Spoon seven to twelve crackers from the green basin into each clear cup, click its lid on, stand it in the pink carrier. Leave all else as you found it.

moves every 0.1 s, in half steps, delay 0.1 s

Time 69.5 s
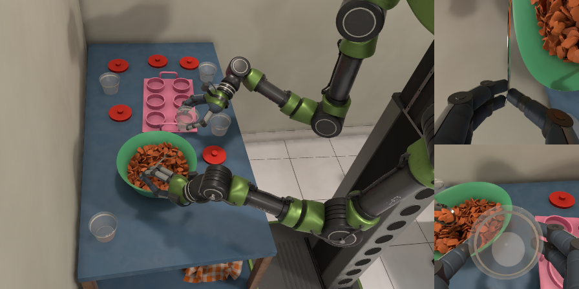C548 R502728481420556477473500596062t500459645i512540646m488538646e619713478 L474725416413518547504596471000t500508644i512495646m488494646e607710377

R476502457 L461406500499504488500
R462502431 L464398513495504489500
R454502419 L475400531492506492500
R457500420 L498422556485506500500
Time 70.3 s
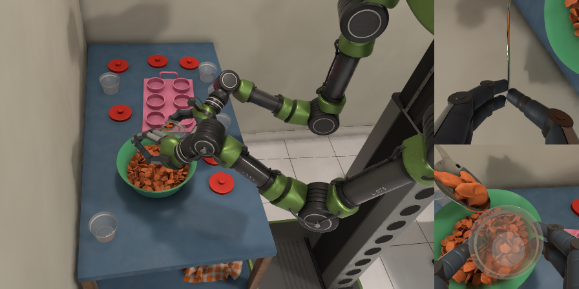C548 R491729464420556478473500596062t500459645i512540646m488538646e615713480 L470701429417527549503590456000t500508644i512495646m488494646e591704384

R501498498 L521452581433520538500
L525450589430522541500
L532448593429522543500
L538450600429522543500
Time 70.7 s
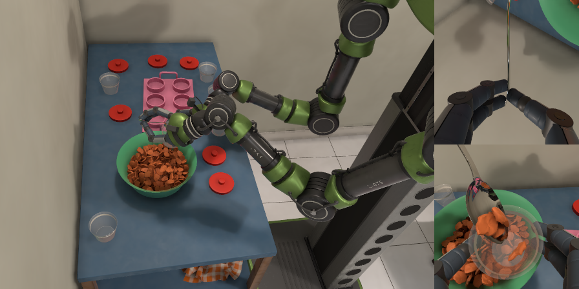C548 R491729463420556477473500596062t500459645i512540646m488538646e615713480 L473693443417528548479564426000t500508643i512495646m488494646e592703391

L545458602429522543500
L549468601430522541500
L549478593435520537500
L542488574448516530500
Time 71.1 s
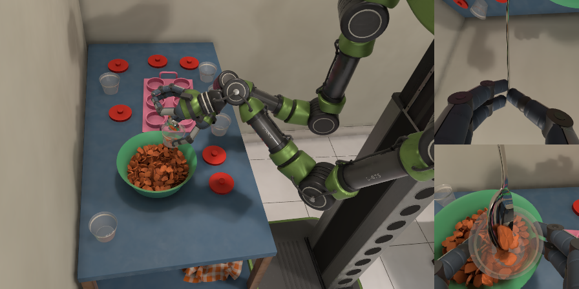C548 R491729463420556477473500596062t500459645i512540646m488538646e615713480 L480687460416528547458522412000t500508643i512495646m488494646e595702399

L533494554463512524500
L520498530479508514500
L509494510493502506500
L494474483509498496500
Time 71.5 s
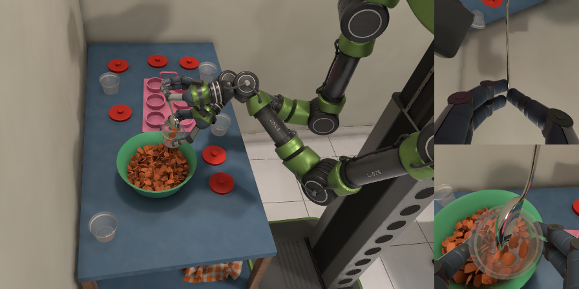C548 R491729463420556477473500596062t500459645i512540646m488538646e615713480 L485686469416528547451497413000t500508643i512495646m488494646e598702403

R502498501 L478452454526492487500
R510498514 L453438407545486474500t500477487i500523486m500525485
R520496530 L433444362558482468500
R531496546 L430484320563478471500
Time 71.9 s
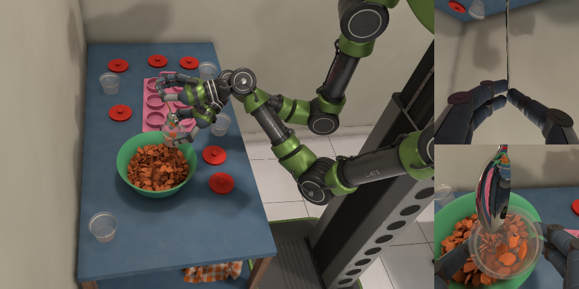C548 R492729465420556477473500596062t500459645i512540646m488538646e615713480 L480679461416528547456515412000t500508644i512495646m488494646e595701403

R535494557 L443532298561474480500
R541494564 L482582296554470494500
R541494564 L521610311548466508500
R537496556 L548630328544462518500
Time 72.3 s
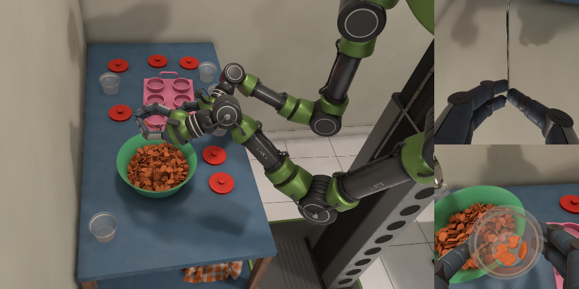C548 R497728474420556477473500596062t500459645i512540646m488538646e618713479 L471685428412520543472549418000t500508644i512495646m488494646e593704390

R528496544 L557640345544464518500
R518498528 L547654370548472508500
L533660403551482499500
L520646441546490494500
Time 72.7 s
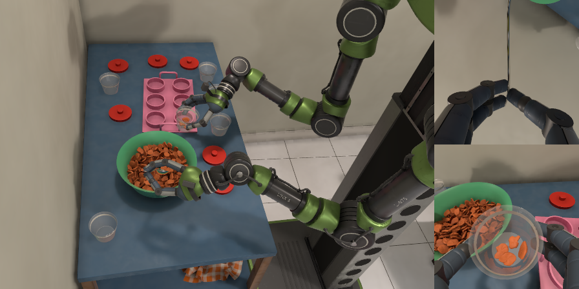C548 R502728482420556477473500596062t500459645i512540646m488538646e619713478 L480712401404503527482571431000t500508644i512495646m488494646e619713375

L514620474535496493500
L515582509515498496500
L517554535502500499500
L517536551492500502500
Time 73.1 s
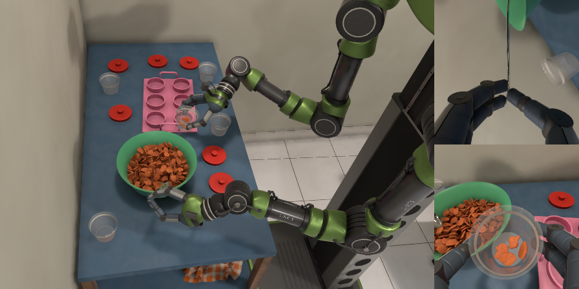C548 R501728482420556477473500596062t500459645i512540646m488538646e619713478 L482728398403501526486580442000t500508644i512495646m488494646e623713374

L517530556
L516530554499500498500
L515530550507500496500
L513526540515502494500
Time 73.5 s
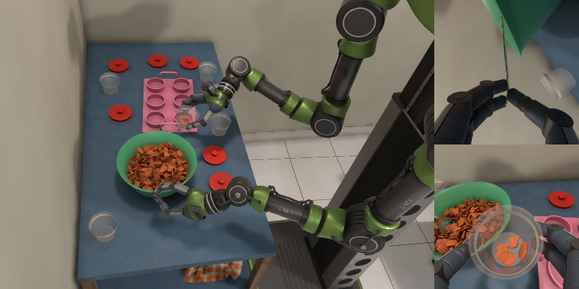C548 R501728482420556477473500596062t500459645i512540646m488538646e619713478 L484733407403501525485579440000t500508644i512494646m488495645e622713375

L510522530519502495500
L506514515525502493500
L503508503531500492500
L500502492535500491500
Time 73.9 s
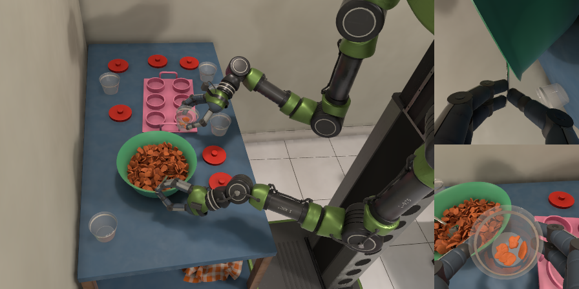C548 R501728482420556477473500596062t500459645i512540646m488538646e619713478 L486737412403501526488586450000t500508644i512494646m488495645e622713375

L498500486539502490500
L497500482541502489500
L495496483543502489500
L491478488533506491500
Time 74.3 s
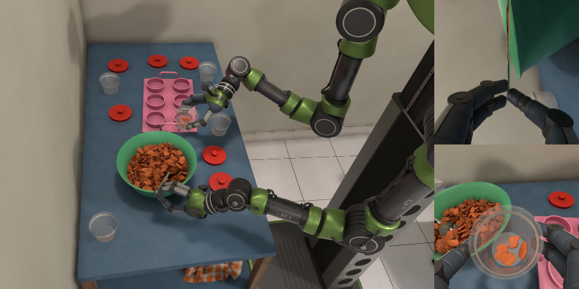C548 R501728482420556477473500596062t500459645i512540646m488538646e619713478 L485738410404501527493595471000t500508644i512495646m488494646e622713375

L483456496519512493500
L466438511503524487500
L455436526491534480500
L453452535486536477500
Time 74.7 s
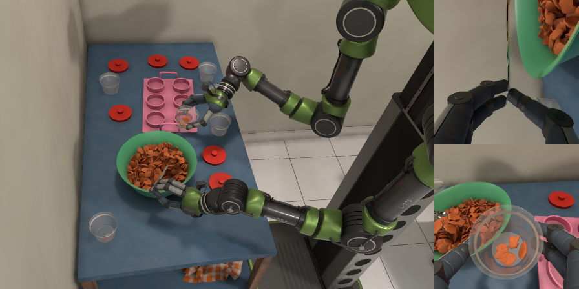C548 R502728482420556477473500596062t500459645i512540646m488538646e619713478 L481731410406504534497598481000t500508644i512495646m488494646e620713375

L462470535486532479500
L477486524490522484500
hold
hold
